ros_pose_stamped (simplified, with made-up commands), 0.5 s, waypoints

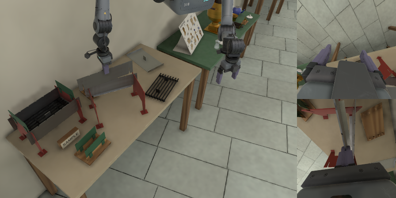R 177 -632 1055, -1 0 -100, -99 -13 1, 3. L 532 -45 1071, 0 0 -100, 0 -100 0, 94. Base. Camera 1305 -846 1937, -65 28 -71, 40 92 -1
right_pose: {position: {x: 0.1770, y: -0.6322, z: 1.0546}, orientation: {x: 0.750, y: -0.661, z: -0.003, w: 0.003}}
right_gripper: {position: 0.0028}
left_pose: {position: {x: 0.5325, y: -0.0454, z: 1.0709}, orientation: {x: -1.000, y: 0.000, z: 0.000, w: 0.001}}
left_gripper: {position: 0.0940}
base: {forward: 0.0000, left: 0.0000, turn_left: 0.000}

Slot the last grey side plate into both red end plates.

right_pose: {position: {x: 0.3080, y: -0.6045, z: 1.0444}, orientation: {x: 0.707, y: -0.707, z: 0.003, w: 0.001}}
right_gripper: {position: 0.0000}
left_pose: {position: {x: 0.5328, y: -0.0464, z: 1.0711}, orientation: {x: -1.000, y: 0.000, z: 0.000, w: 0.000}}
base: {forward: 0.0000, left: 0.0001, turn_left: 0.000}
